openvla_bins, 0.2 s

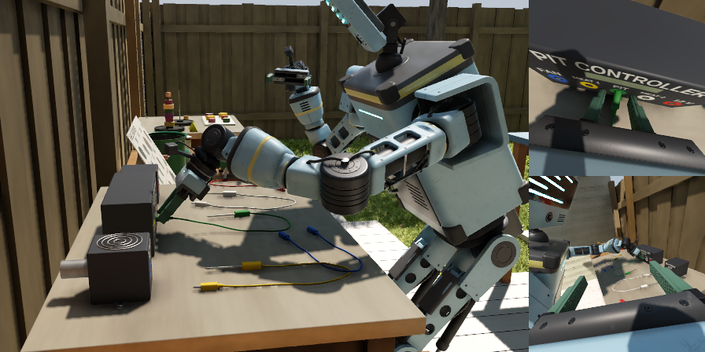R 72 -303 1695, -19 31 -93, -98 -11 16, 110. L -229 86 1205, -64 77 8, -18 -24 95, 40. Base. Camera 1281, 0 -97 -25

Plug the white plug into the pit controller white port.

128 128 128 128 128 128 255 130 125 128 128 128 128 92 128 128 128
